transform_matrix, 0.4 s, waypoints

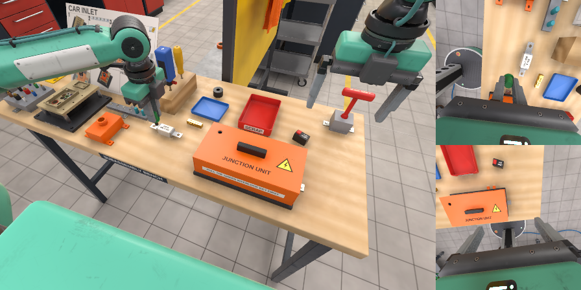R 491 -99 289, 0 0 -100, 0 -100 0, 110. L 491 337 143, 0 0 -100, 100 -7 0, 16. Base. Camera 128 26 546, 60 21 -77, 32 -95 0
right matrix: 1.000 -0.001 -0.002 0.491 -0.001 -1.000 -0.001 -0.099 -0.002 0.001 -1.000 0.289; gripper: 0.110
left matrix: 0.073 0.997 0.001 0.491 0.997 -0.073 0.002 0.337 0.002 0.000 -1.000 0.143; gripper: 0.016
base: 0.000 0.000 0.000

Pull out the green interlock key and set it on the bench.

right matrix: 1.000 -0.001 -0.002 0.491 -0.001 -1.000 -0.001 -0.099 -0.002 0.001 -1.000 0.290
left matrix: 0.073 0.997 0.000 0.463 0.997 -0.073 0.001 0.434 0.001 0.000 -1.000 0.092; gripper: 0.000
